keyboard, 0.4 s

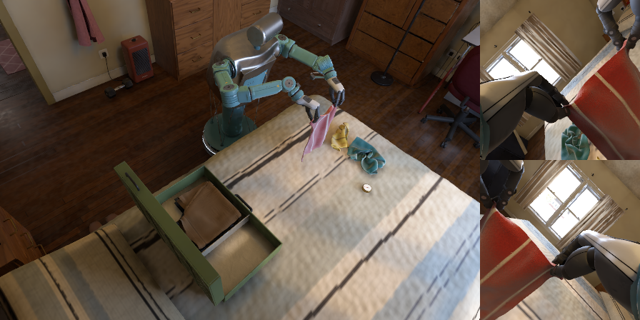R 449 1042 1086, 34 91 -25, 73 -42 -53, 0, tips 14 36 126, 21 50 125, 3 50 125. L 586 1041 1209, 21 91 -37, -45 42 79, 0, tips 15 -34 124, 21 -49 125, 5 -48 125. Base. Camera 1409, 6 79 61, 100 -7 0

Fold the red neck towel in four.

R> a8 f44 w12 i2 j4 L> a8 f45 w12 i4 j2
